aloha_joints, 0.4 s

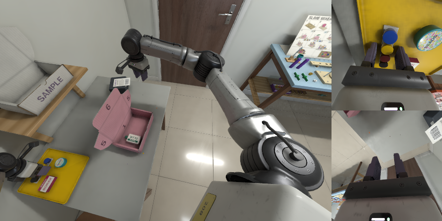R joints 83 43 -72 78 82 -103 -65, 614 -318 228, -2 -1 -100, 99 14 -2, 35. L joints 74 26 -84 38 82 -78 -48, 694 329 20, 0 -1 -100, -86 -50 0, 47. Torso joints 306. Base. Camera 205 -51 640, 34 -39 -85, -75 -66 0
[1.283, 0.446, -1.463, 0.661, 1.430, -1.354, -0.829, 0.50, 1.448, 0.748, -1.252, 1.363, 1.432, -1.802, -1.131, 0.37, 0.306, 0.000, 0.000, 0.000]

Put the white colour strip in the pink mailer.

[1.283, 0.447, -1.462, 0.663, 1.429, -1.354, -0.829, 0.45, 1.448, 0.748, -1.252, 1.363, 1.432, -1.802, -1.131, 0.37, 0.305, 0.000, 0.000, 0.000]
